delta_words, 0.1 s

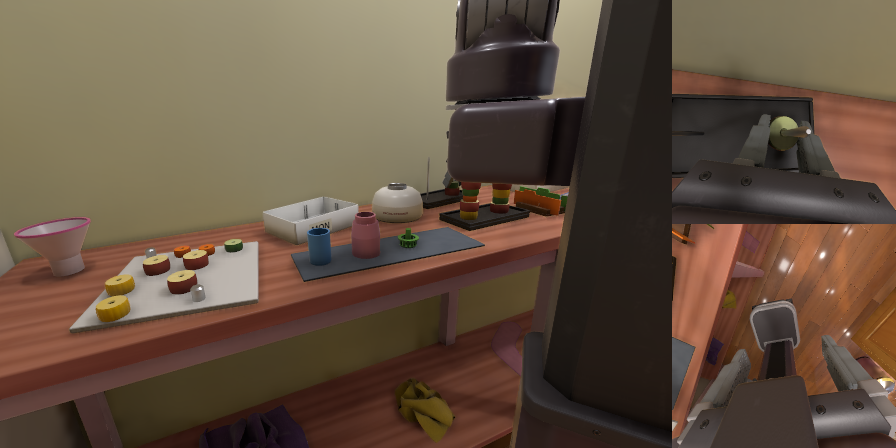R 624 34 552, 0 100 0, 87 0 -49, 94. L 378 226 1069, -18 83 52, 94 0 33, 36. Base. Camera 1141, -2 31 95, 100 5 0

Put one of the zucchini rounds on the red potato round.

R right 0 L down 4 away 1 tipaway 0 close 4 B500500500
